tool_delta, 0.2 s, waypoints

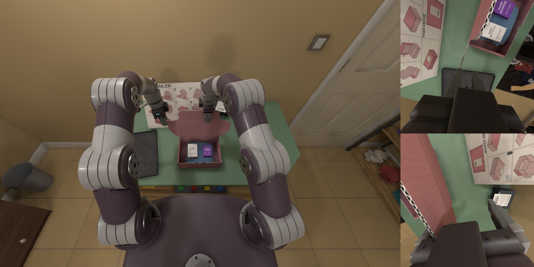R 39 616 583, 0 97 24, -1 -24 97, 94. L -189 614 520, 10 99 2, 15 1 -99, 26. Base. Head 0 54. Camera 1605, 0 81 58, 100 0 0

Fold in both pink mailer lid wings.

R500494506495499500500 L500500500
